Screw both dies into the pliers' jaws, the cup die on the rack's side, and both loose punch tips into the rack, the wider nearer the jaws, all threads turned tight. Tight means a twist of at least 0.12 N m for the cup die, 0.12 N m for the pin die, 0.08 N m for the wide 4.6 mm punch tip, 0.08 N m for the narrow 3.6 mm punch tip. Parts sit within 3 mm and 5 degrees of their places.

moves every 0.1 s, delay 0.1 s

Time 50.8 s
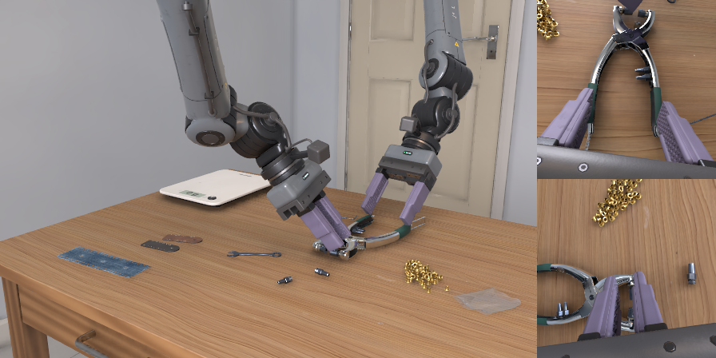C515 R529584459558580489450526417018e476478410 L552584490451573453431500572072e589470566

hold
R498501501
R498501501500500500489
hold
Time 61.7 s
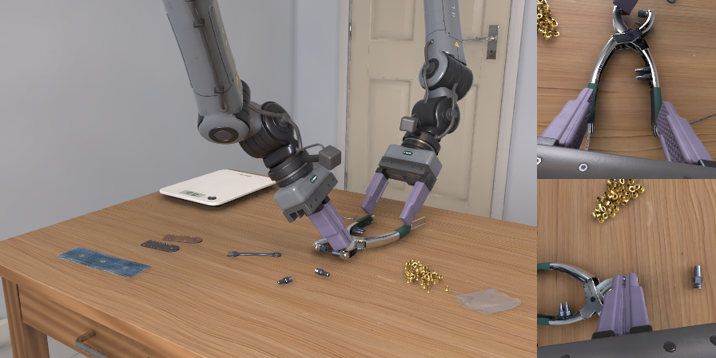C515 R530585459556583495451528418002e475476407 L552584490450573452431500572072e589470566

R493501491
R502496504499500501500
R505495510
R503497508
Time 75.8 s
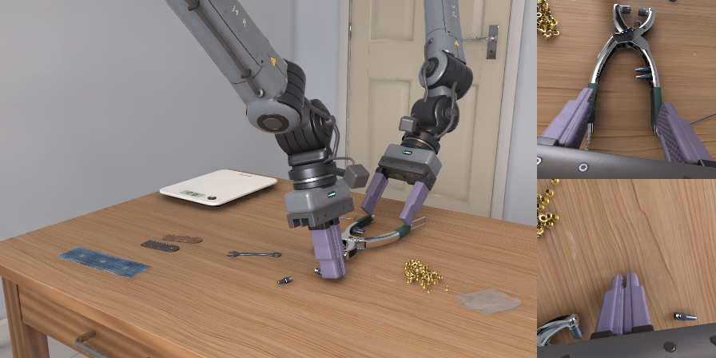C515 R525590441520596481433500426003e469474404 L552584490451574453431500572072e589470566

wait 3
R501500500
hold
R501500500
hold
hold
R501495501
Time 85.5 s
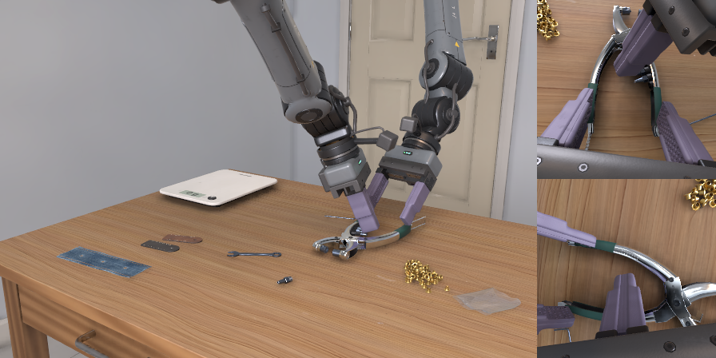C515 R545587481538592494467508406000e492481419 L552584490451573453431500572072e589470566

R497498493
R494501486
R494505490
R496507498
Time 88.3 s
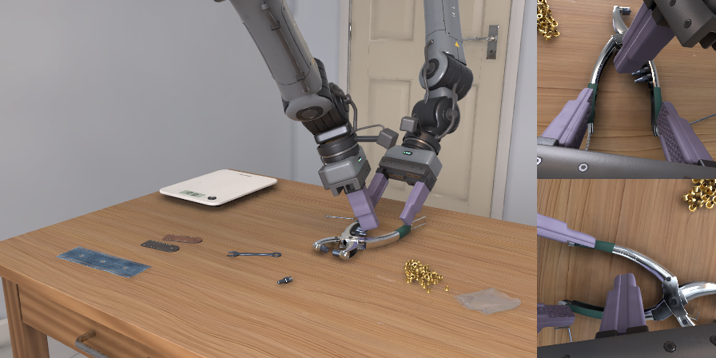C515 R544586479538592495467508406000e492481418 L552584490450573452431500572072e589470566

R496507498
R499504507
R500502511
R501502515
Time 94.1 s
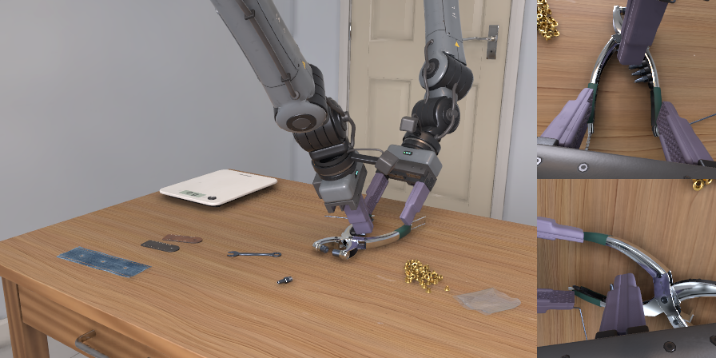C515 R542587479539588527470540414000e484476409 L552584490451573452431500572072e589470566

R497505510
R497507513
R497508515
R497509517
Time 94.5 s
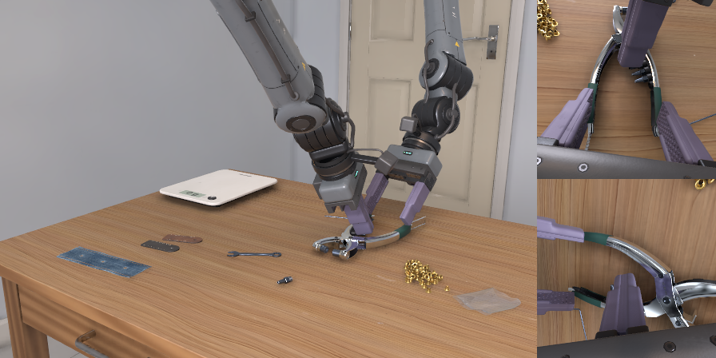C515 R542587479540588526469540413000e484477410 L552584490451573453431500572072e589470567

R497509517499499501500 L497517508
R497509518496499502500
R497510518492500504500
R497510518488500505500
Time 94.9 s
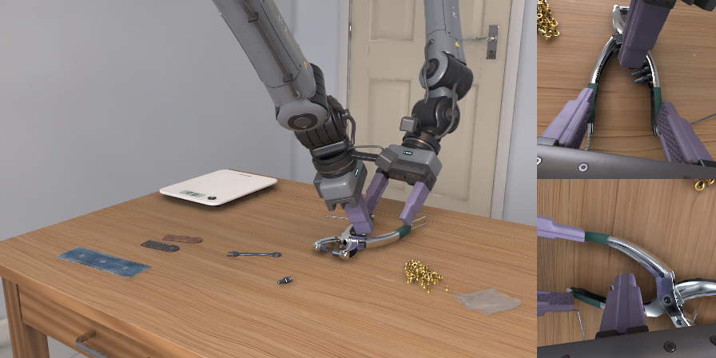C515 R542587480538590522469535411000e485478411 L552584490451573453431500572072e589470567

R498510518485499506500
R498511518486499506500
R498511518493500503500
R497511516499500501500
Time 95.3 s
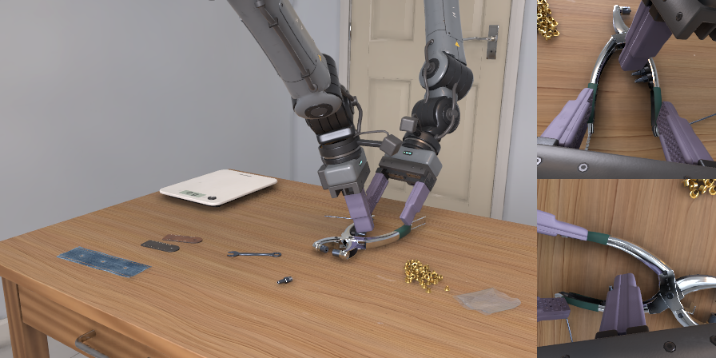C515 R542587480530595499467509406000e490481418 L552584490451573453431500572072e589470567

hold
hold
R497508512
R497506509
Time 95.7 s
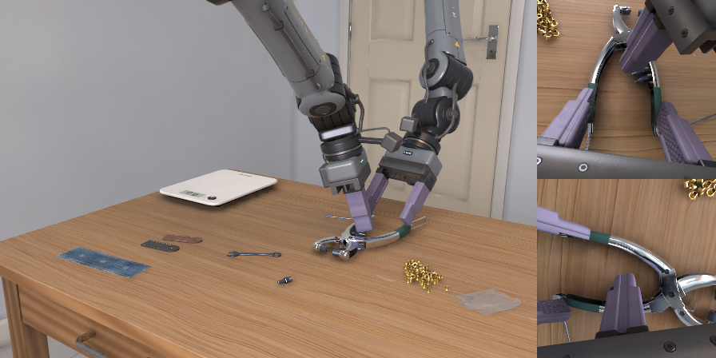C515 R542587481529596495466505406000e491482420 L552584490451573453431500572072e589470567

R498504506
R498501504
R498498503
R498496502503500500500
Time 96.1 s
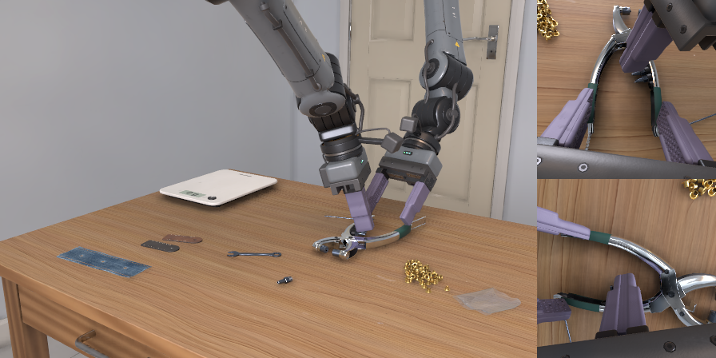C515 R542587481529596497467507406000e490481418 L552584490450573453431500572072e589470567

R499497498507500498500
R498499497511500496500
R497501497513500495500
R497502498514500495500
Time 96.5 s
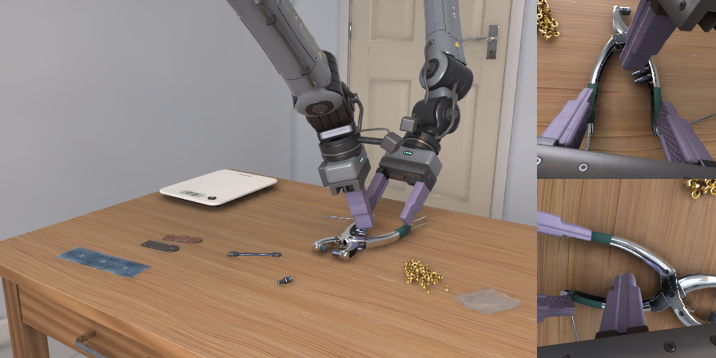C515 R542585480532595506467517407000e488479414 L552584490450573453431500572072e589470566

R497502498514500496500
R497503498513500496500
R498503500508500498500
R498504502
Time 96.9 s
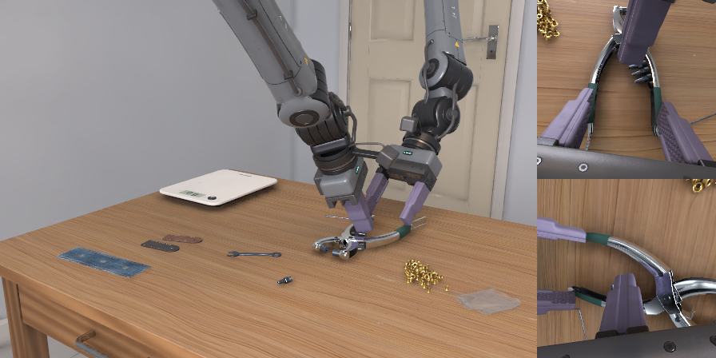C515 R542586479539589525469538413000e484477409 L552584490450573453431500572072e589470566

R499505505
R497505508500500500500
R497506511
R496508514
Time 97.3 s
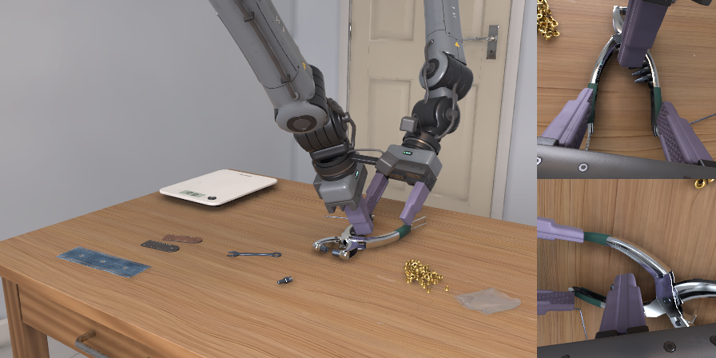C515 R542587479539588527469540414000e483477410 L552584490450573453431500572072e589470566

R496510517
R496511519
R496511519499499501500
R496511519496499502500
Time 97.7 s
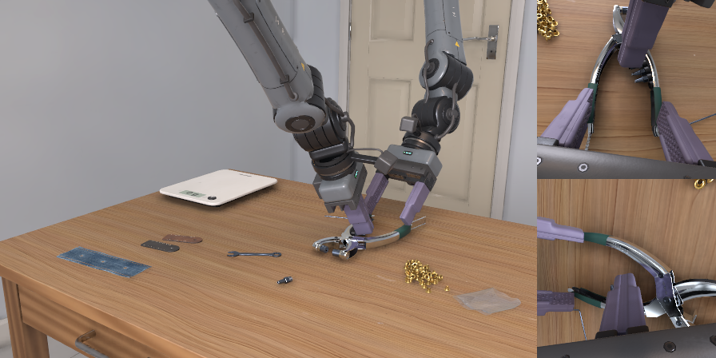C515 R542587479540588525469539413000e484478410 L552584490451573453431500572072e589470567

R496512519492499504500
R496512519488499506500
R496513519485499506500
R497513519486499506500
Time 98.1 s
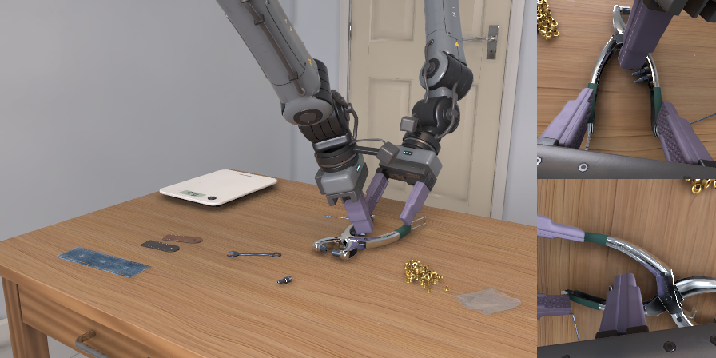C515 R542587480534593511467523408000e487479414 L552584490451573453431500572072e589470567

R496513519493500504500
R496513518500500501500
hold
hold
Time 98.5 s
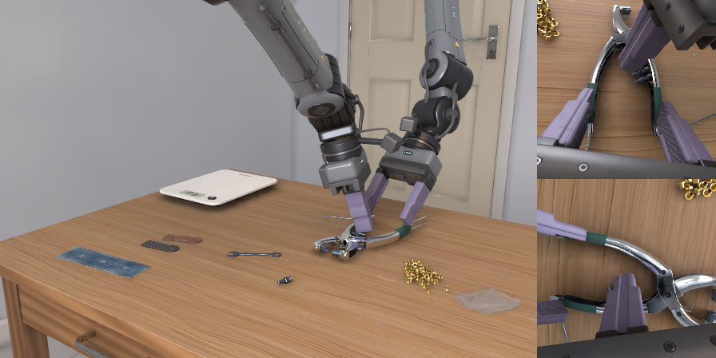C515 R542587480529596494466505406000e490482420 L552584490451573453431500572072e589470567

R497511515
R497508511
R497505508
R498501504
R498498503
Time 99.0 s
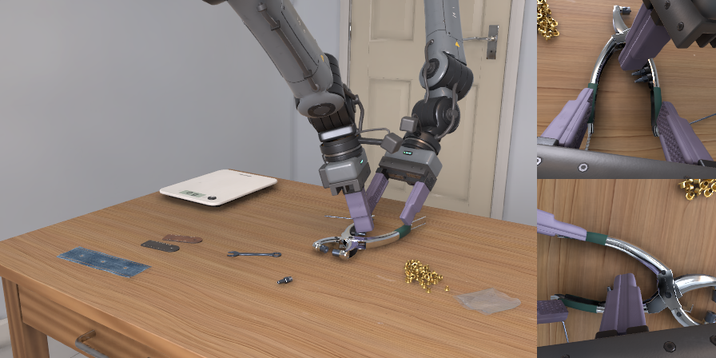C515 R542587480529596496466506406000e490481418 L552584490451573453431500572072e589470567

R498496501
R497491497 L498516508
R494489494501502500500 L499514507
R489489489503509502500 L499512506
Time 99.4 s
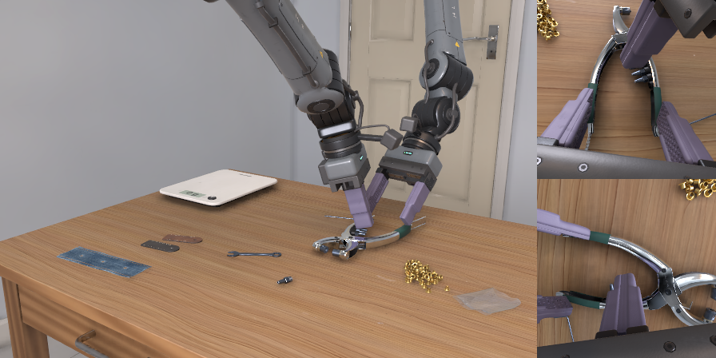C515 R542584480529596498466508406000e489480416 L552584490450573453431500572072e589470566

R485489484504517503500 L500510505
R482490480506525504500 L501508504
R480493479507530505500 L502507503
R480495479506533506500 L502506503
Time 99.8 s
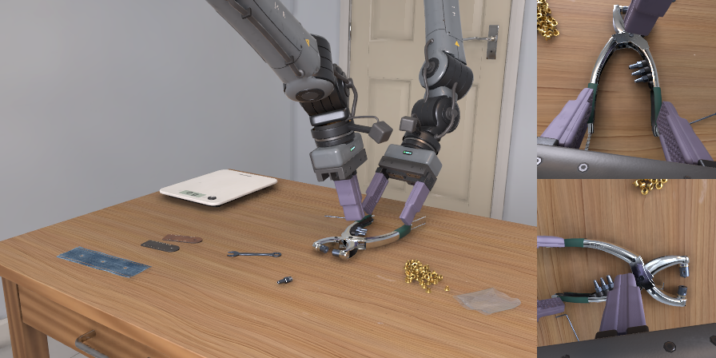C515 R536579473525597498444512418000e478479411 L552584490451574453431500572072e589470566

R482497479506534506500
R483498479505534505500
R482498479504534505540
R483498481503535505540
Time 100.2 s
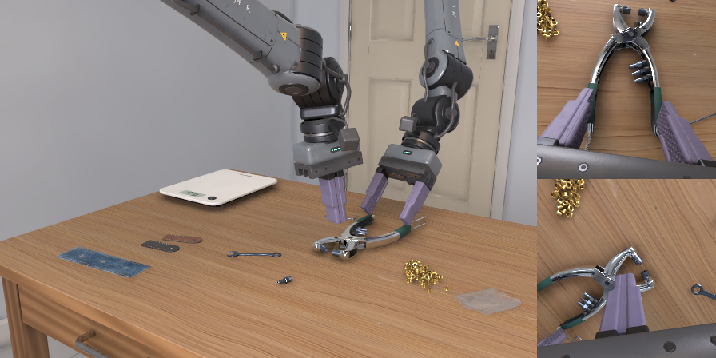C515 R527577464515599497410512457000e462478411 L552584490451574454431500572072e589470566

R483500480502535505540
R483500481501535505540
R483500480501535505540
R483501480500535504533
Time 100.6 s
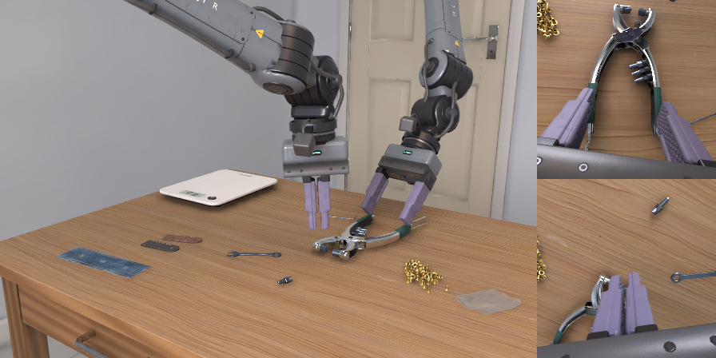C515 R519576455505600495401505510015e449478417 L552584490451574454431500572072e589470566

R483502479499535504500
R483502479498535504500
R482503479497534504500
R484505482497529504500
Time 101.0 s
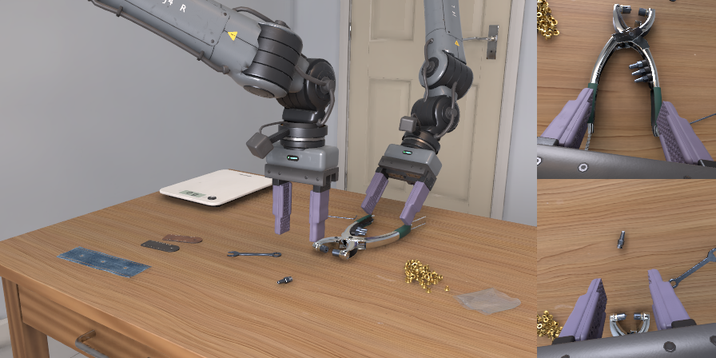C515 R511576446496600494420500560048e439479428 L552584490451574453431500572072e589470566

R487507484497522503500
R491508488498513501500
R494508493499506501500
R498505497
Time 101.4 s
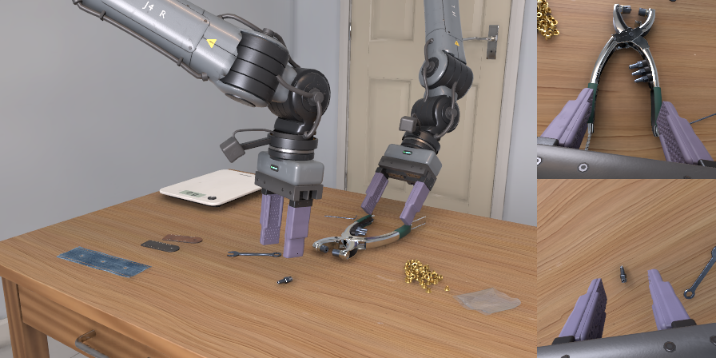C515 R505579439489599494445499584048e435479434 L552584490451574453431500572072e589470566

hold
hold
R499504498499500501472
R497509496498501502500
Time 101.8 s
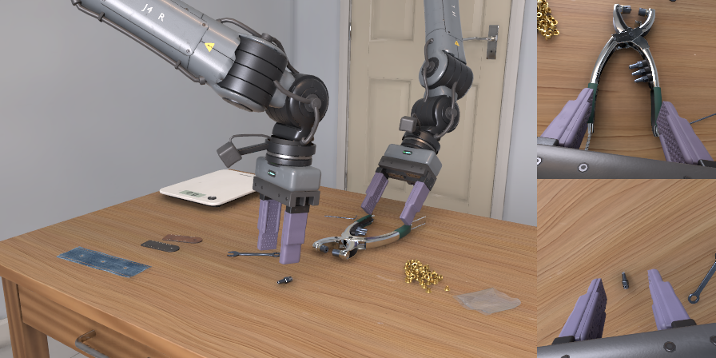C515 R504580438488599493447499585048e435479434 L552584490451574453431500572072e589470566

R495516495498501502500
R494521494499501502500
R497518495
R499513499
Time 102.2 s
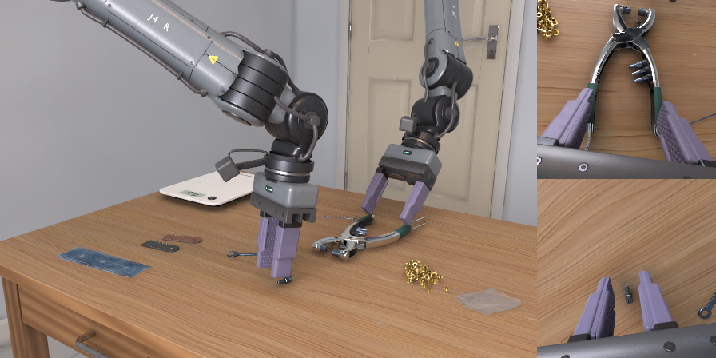C515 R502587436485598491448500585022e438480432 L552584490451574453431500572072e589470566

R500507500
R500502500
hold
R500500500500500500480
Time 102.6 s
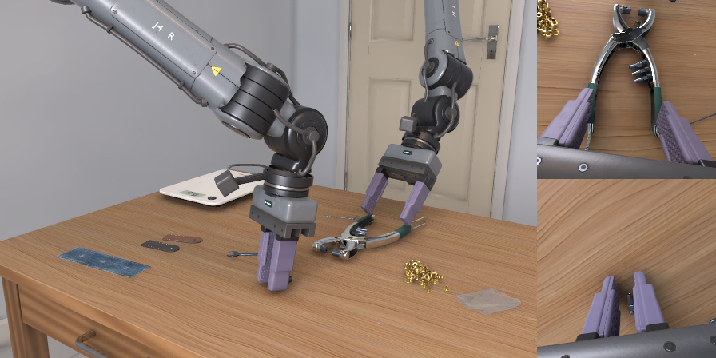C515 R502590435485598491448500585020e440481432 L552584490451574453431500572072e589470566

hold
hold
hold
R500500501
hold
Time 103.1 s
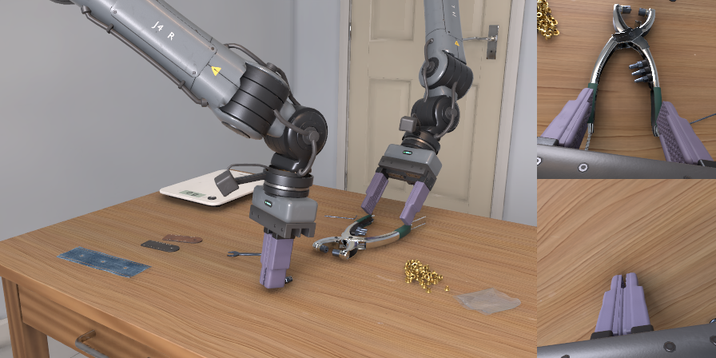C515 R502590435485598491448500586003e440481432 L552584490451574453431500572072e589470566

hold
hold
R501495502
R504489504500499500500
R509486511501495500500
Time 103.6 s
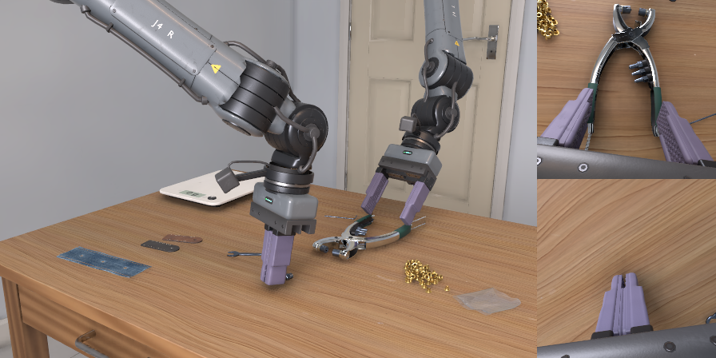C515 R502588436485598491448500585002e440481432 L552584490451574453431500572072e589470566

R515486518503489499500
R520487522505481498500
R522490523507474497500
R523492524507470496500
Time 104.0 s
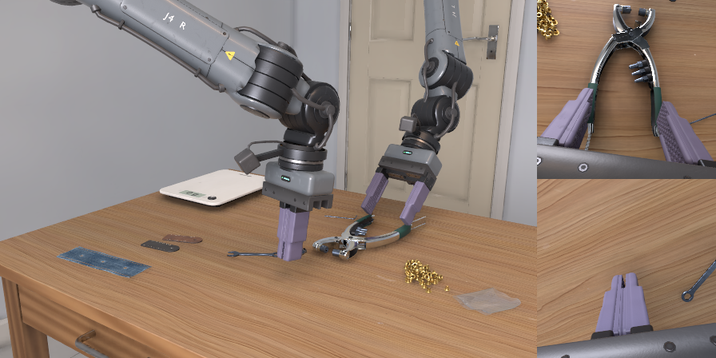C515 R509582444489599494430497572002e441481432 L552584490451574453431500572072e589470566

R522494525507468495500
R521495524507467495500
R520496523506467494500
R521497523505466493500e518500487
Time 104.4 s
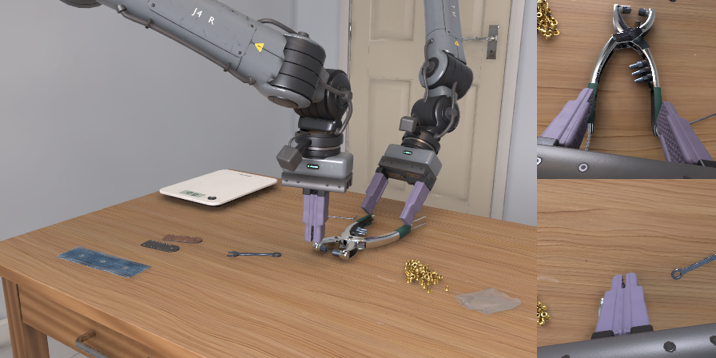C515 R519580454498600500404498529002e448482426 L552584490451574453431500572072e589470566

R520498523504466493500e520500488
R520498523503467492500
R521498522503467491500
R520499522502467491500
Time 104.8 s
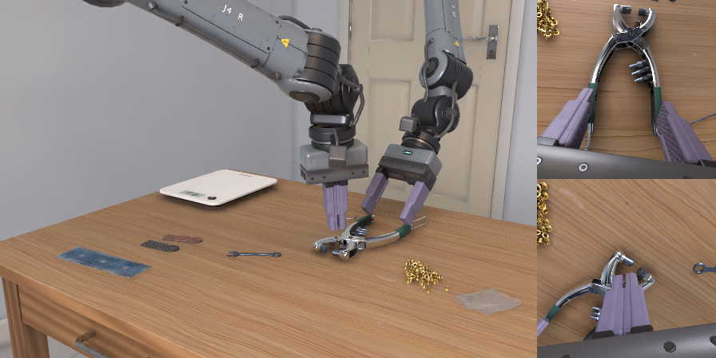C515 R529579464508599507403510478002e457482420 L552584490451574453431500572072e589470566

R520499522501467490500
R521500523500467490500
R521501524500468489500
R521502524499470489500
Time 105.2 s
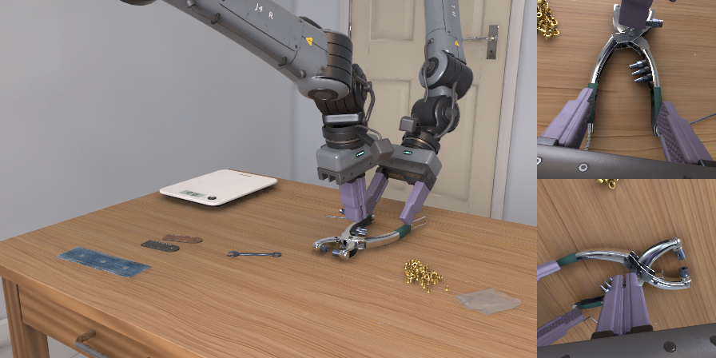C515 R538579474517597514429523434002e468481416 L552584490451574453431500572072e589470566

R520503523498471489500
R520505522498477491500
R516507518499484493500
R511508512500491496500
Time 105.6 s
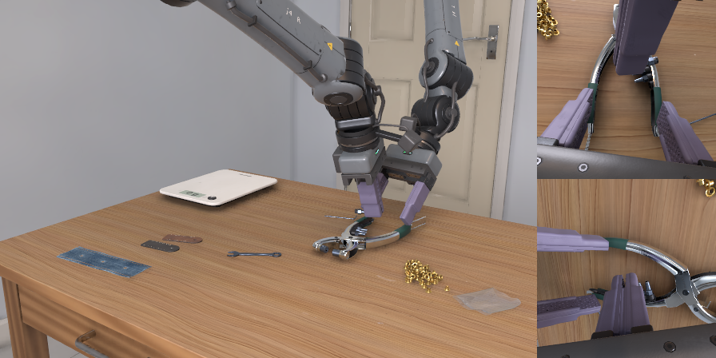C515 R547581483525595520463528412002e480482416 L552584490451574453431500572072e589470566

R506508506
R502505503
hold
hold
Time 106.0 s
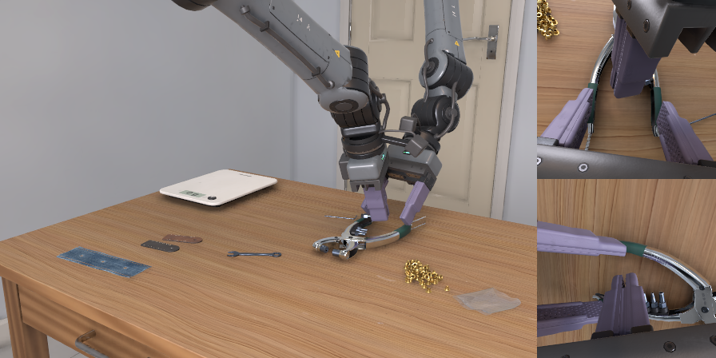C515 R550583486526594521468529410002e484483419 L552584490451574453431500572072e589470566

hold
R500502500
R499505500
R499509500
R499511500 L502505502
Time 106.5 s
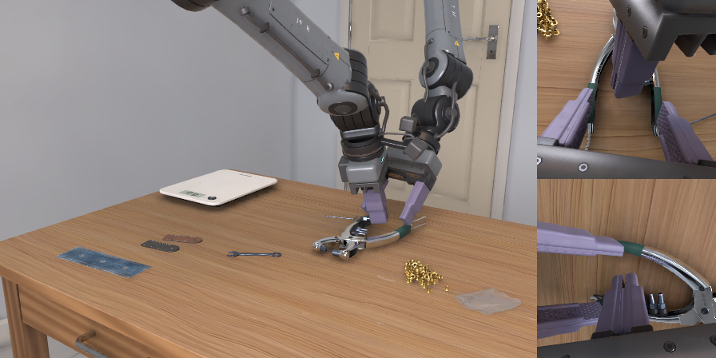C515 R549585486526594521468529410002e484483420 L552584490451574453431500572072e589470566

R499510500
R499507501
R499503501
R497501500
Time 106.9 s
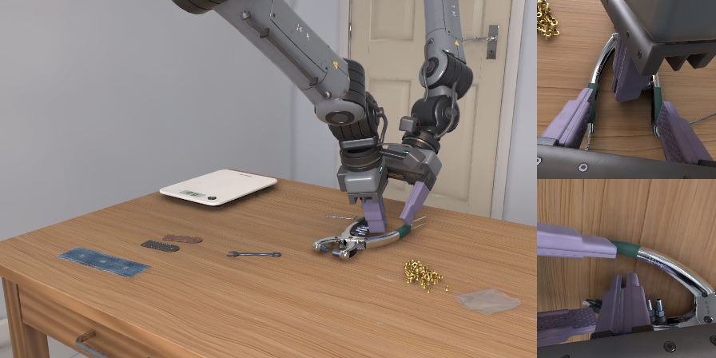C515 R549589486526594521468529410003e485484422 L552584490451574454431500572072e589470566

R497500501
R495500501
R495500501497499501500 L502506503
R495500501495499503500
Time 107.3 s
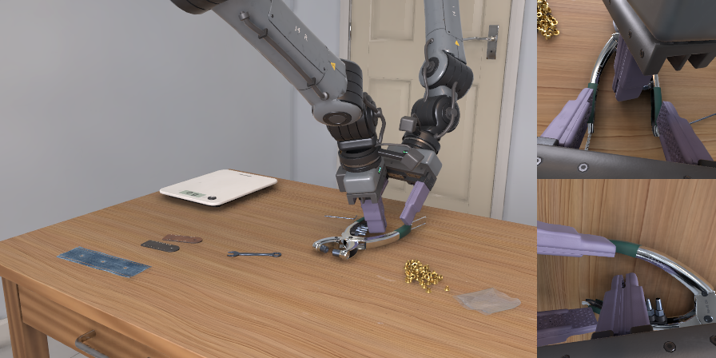C515 R549589486527594520468529410002e484484422 L552584490451574454431500572072e589470566

R496500502493499504500 L501508503
R496500502491499504500 L501509504
R496500502489500504500 L500510505
R496500502489500505500 L499512506
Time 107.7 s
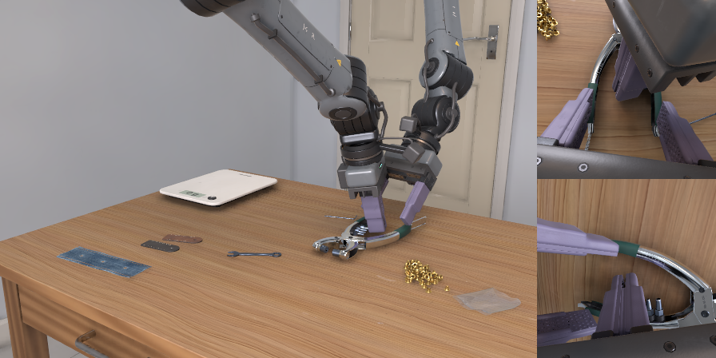C515 R549589486523597508468515407002e487484424 L552584490451574453431500572072e589470566

R496500503491500504500 L499513506
R496500503493500503500 L498514507
R496500503496500503500 L498515507
R496500502498500502500
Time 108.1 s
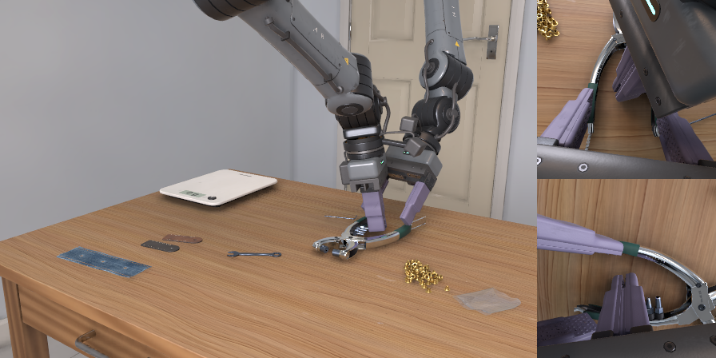C515 R549589486518598495467501406002e491486430 L552584490451573453431500572072e589470566

R498500502
R499500502
R501500503
R502500504
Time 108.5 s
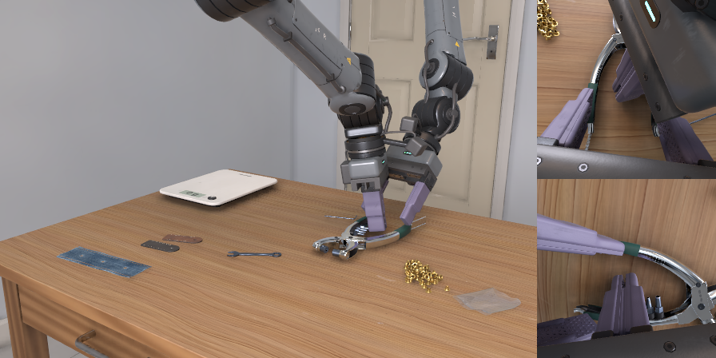C515 R549589486517598494467500406002e491486431 L552584490451573453431500572072e589470566

hold
hold
R500500502
R498500501500500499511
hold
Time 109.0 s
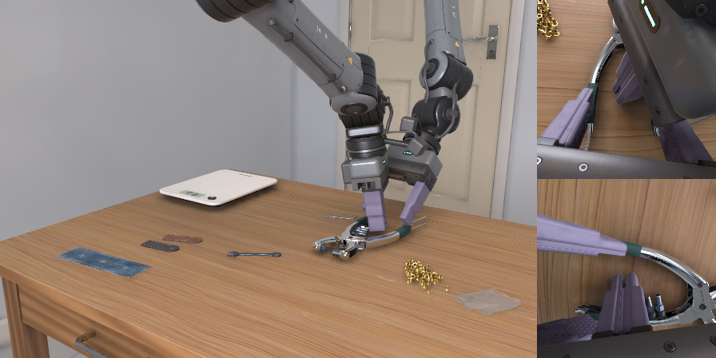C515 R549589486516598494467499406002e492486432 L552584490451573453431500572072e589470566

hold
hold
hold
R498496500
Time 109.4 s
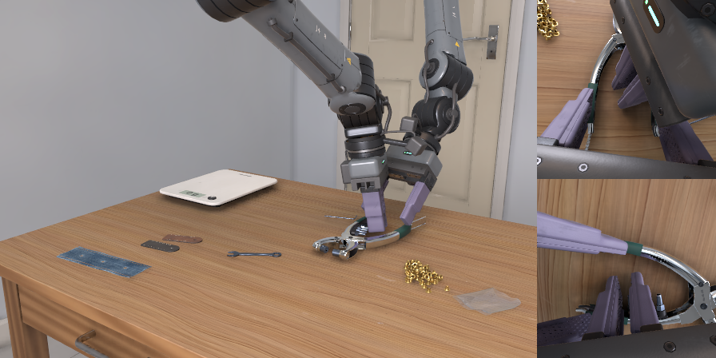C515 R549589486517598494467500406013e492486431 L552584490451573453431500572072e589470566

R498492500500500499500
R498493500497500494500
R496496499493499488500
R495497499491499485500
